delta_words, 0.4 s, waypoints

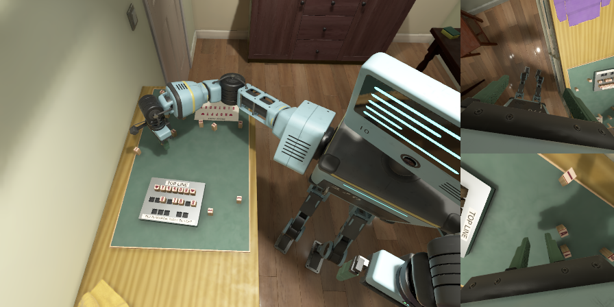R -273 865 605, 0 100 -2, -64 1 77, 31. L 251 503 35, 0 100 0, -84 0 54, 110. Base. Camera 949, 0 84 54, 100 0 0

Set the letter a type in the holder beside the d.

R left 29 down 17 away 53 ccw 13 L right 0 B500500500
